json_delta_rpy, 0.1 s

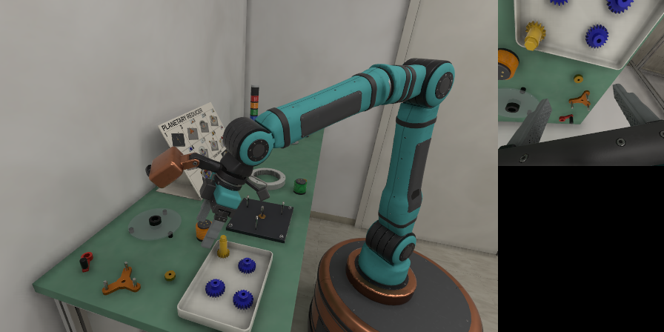R 547 542 145, 33 28 -90, -61 79 2, 88. Camera 281 969 537, 32 -85 -42, -93 -37 4

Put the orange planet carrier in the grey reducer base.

{"arm": {"position": {"x": 18.0, "y": 8.3, "z": -9.7}, "rotation": {"roll": 1.9, "pitch": -1.7, "yaw": 3.3}}}
